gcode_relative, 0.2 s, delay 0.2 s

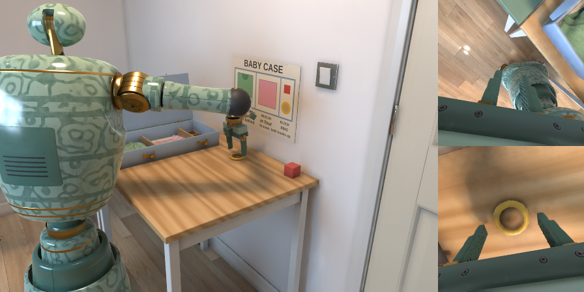R 447 -539 40, 9 -9 -99, -76 -65 -1, 85. L 363 183 161, 9 -10 -99, -29 -95 7, 30. Base. Camera -946 -601 592, 93 9 -36, 10 -100 0

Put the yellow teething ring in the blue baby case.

T1 G91 G1 X-0.5 Y0.2 Z-8.3
